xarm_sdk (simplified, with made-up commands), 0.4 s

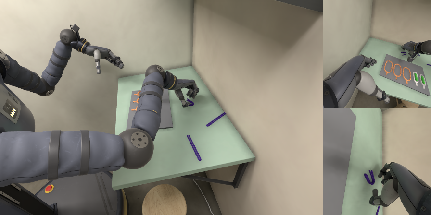R 695 -85 20, 24 -53 -81, 91 42 0, 22, tips 17 21 106, 16 73 108, 6 44 74, -10 40 66, -21 39 60. L 457 231 143, 3 -69 -72, -99 -14 9, 96, tips 15 12 123, 21 -106 124, 4 -106 125, -13 -107 122, -28 -104 102. Base. Camera 324 -533 491, 34 69 -65, 86 -51 -10
right.set_servo_cartesian([694.8, -85.0, 20.1, 179.9, 35.9, 114.6])
right.set_gripper_position(198)
right.move_thumb(16.7, 20.9, 106.5)
right.move_index(16.5, 72.9, 107.7)
right.move_middle(6.4, 43.6, 74.0)
right.move_ring(-10.0, 39.9, 65.7)
right.move_little(-21.0, 39.0, 59.5)
left.set_servo_cartesian([456.7, 231.4, 142.6, 172.7, -43.6, -76.8])
left.set_gripper_position(850)
left.move_thumb(15.0, 12.0, 123.1)
left.move_index(21.1, -105.6, 124.2)
left.move_middle(4.0, -106.2, 125.3)
left.move_ring(-12.6, -106.9, 121.5)
left.move_little(-28.2, -104.4, 102.2)
base.move(0.0, 0.0, 0.0)

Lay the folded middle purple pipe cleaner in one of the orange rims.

right.set_servo_cartesian([692.7, -82.0, 6.1, 180.0, 35.8, 105.6])
right.set_gripper_position(185)
right.move_thumb(16.7, 23.0, 106.4)
right.move_index(16.4, 70.8, 107.7)
right.move_middle(6.2, 43.7, 74.0)
right.move_ring(-10.1, 40.0, 65.7)
right.move_little(-20.7, 38.9, 59.6)
left.set_servo_cartesian([456.7, 231.3, 142.6, 172.7, -43.6, -76.8])
base.move(0.1, 0.0, 0.0)
